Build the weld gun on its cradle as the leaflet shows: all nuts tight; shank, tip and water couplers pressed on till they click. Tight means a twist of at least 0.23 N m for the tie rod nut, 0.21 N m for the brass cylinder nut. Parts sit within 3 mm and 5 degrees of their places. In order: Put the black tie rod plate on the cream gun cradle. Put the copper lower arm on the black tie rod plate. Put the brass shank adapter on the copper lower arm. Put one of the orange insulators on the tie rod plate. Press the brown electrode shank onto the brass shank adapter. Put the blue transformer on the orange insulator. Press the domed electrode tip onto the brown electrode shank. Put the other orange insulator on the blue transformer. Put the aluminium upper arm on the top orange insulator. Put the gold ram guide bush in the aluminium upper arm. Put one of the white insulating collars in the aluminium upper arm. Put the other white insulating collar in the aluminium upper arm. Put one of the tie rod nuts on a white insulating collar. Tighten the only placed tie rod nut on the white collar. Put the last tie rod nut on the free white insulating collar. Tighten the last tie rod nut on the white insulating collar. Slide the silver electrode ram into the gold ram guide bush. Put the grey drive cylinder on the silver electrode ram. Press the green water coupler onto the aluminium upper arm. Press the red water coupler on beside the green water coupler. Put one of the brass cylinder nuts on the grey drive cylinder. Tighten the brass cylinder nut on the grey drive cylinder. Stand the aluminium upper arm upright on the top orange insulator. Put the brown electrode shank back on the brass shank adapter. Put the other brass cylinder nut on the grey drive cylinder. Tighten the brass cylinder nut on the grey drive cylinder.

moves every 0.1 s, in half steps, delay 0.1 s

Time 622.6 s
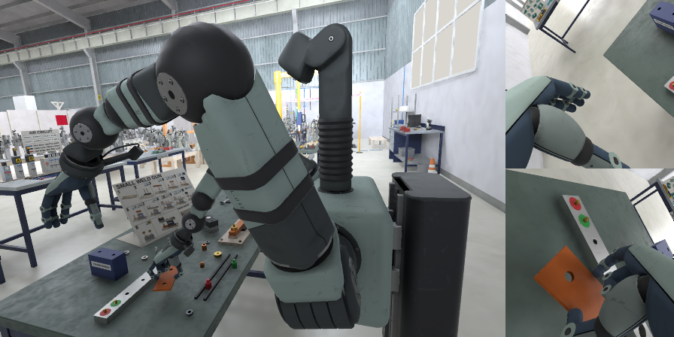C511 R430615432500600500400500498029t514511592i513569592m506538554r491536548e496511440 L415545368501600500595499469081t513510603i518411604m503411605r489410602e493489315

R539460594500506500500
R539460594500506500500
R539460594500508500500
R539460594500508500500
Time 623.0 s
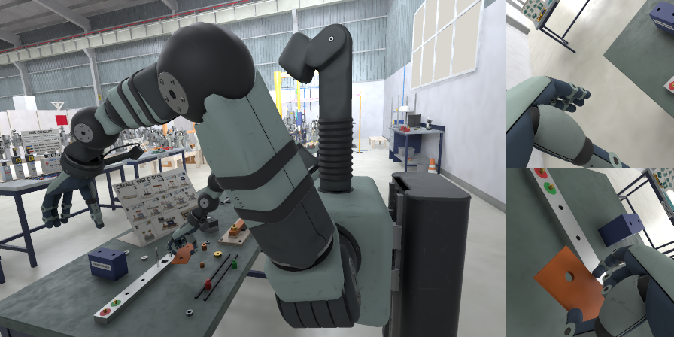C511 R438606453500600500400500504029t514511592i513569592m506538553r491536548e506504452 L415545369501600500595499469081t513510603i518411604m503411605r489410602e493489315

R539460594500508500500
R539460594500508500500
R538460592500508500500
R538460592500506500500
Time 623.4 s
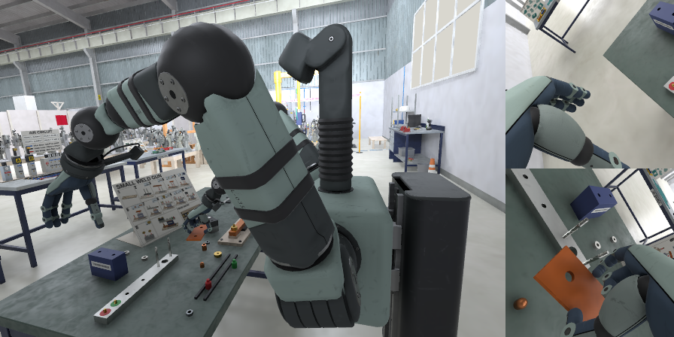C511 R447598474500600499400500510029t514511592i513569592m506538553r491536548e519499462 L415545369501600500595499469081t513510603i518411604m503411605r489410602e493489315

R539460594501506498500
R537458594500508500500
R537460594502508501500
R537460594502508501500
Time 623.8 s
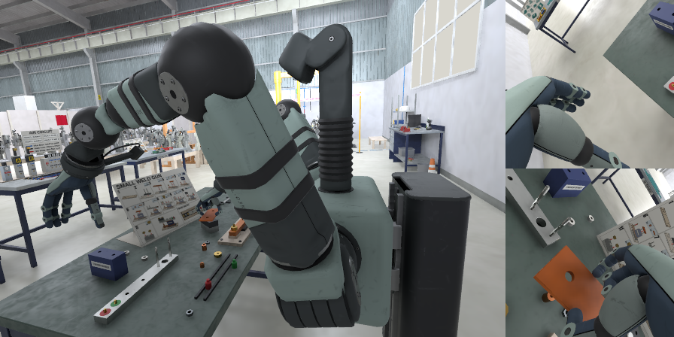C511 R455589494500600499401500515029t514511592i513569592m506538553r491536548e531497470 L415545369501600500595499469081t513510603i518411604m503411605r489410602e493489315

R538460592500508500500
R538458592500508500500
R538460592501508498500
R539462594501508498500
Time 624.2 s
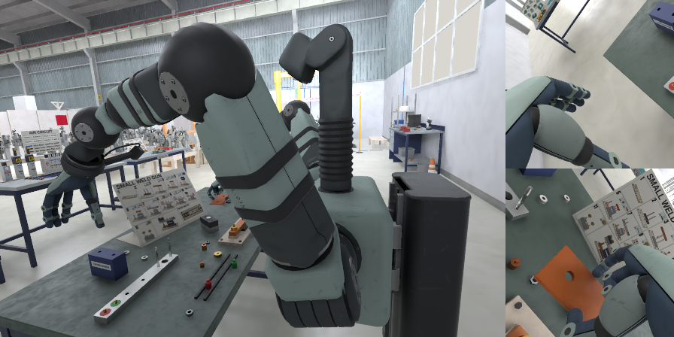C511 R464581515500600499402500521029t514511592i513569592m506538553r491536548e539498475 L415545369501600500595499469081t513510603i518411604m503411605r489410602e493489315

R539466594500508500500
R539476594502508501500
R539490594502508501500
R536502588500508500500t498511497r500500499
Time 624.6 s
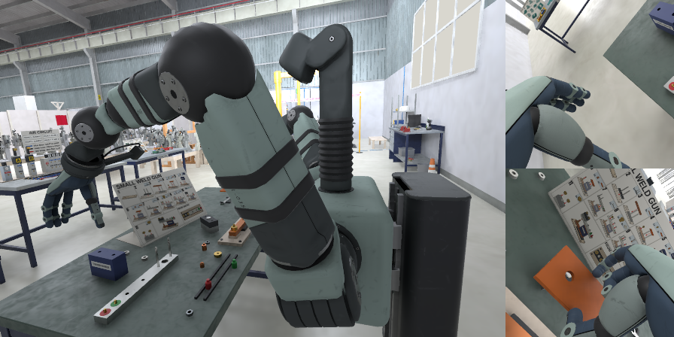C511 R472575536500600500404500527029t514511592i513569592m506538553r491536548e543503481 L415545369501600500595499469081t513510603i518411604m503411605r489410602e493489315

R533512576500506500500
R523520552
R514522530502502501500
R507514513
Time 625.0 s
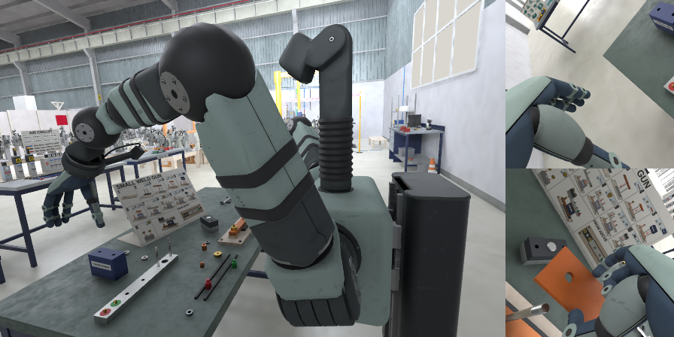C511 R478579551500600499405500530029t512512592i513569592m506538553r491536547e543511489 L415545369501600500595499469081t513510603i518411604m503411605r489410602e493489315

hold
hold
hold
hold
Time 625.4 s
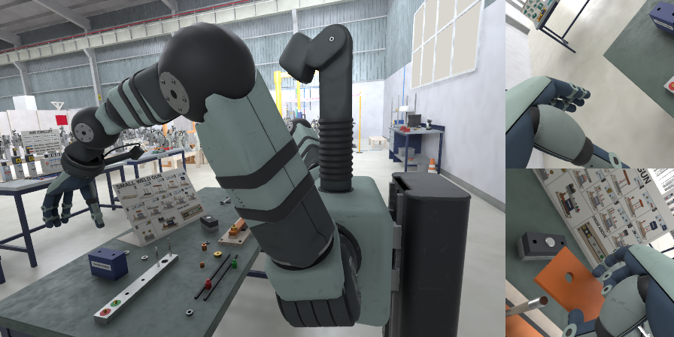C511 R479580553500600500405500530029t512512592i513569592m506538553r491536547e543513490 L415545369501600500595499469081t513510603i518411604m503411605r489410602e493489315

hold
R502496496
hold
R501496494
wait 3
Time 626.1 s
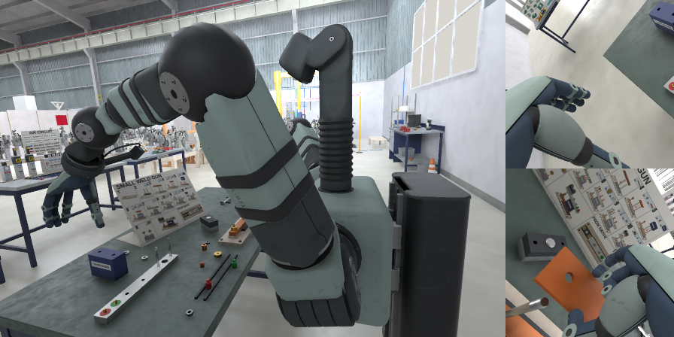C511 R479580552500600500405500530029t512512592i513569592m506538553r491536547e543513490 L415545369501600500595499469081t513510603i518411604m503411605r489410602e493489315

R514502494500502500500
R528504490
R531504487500502500500
R527504487
